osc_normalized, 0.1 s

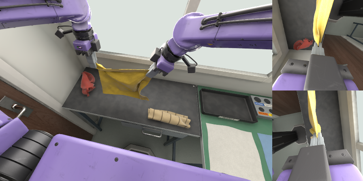R 429 21 1120, 5 42 -91, 100 -1 5, 5. L 436 277 1111, -15 0 -99, -99 1 15, 2. Base. Head 12 58. Camera 118 14 1478, 52 11 -85, 21 -98 0

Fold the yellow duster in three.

[-0.063, 0.000, -0.021, -0.007, 0.042, -0.002, 1.00, -0.059, 0.002, -0.032, -0.002, 0.078, 0.001, 1.00, 0.000, 0.000, 0.000, 0.000, 0.000]
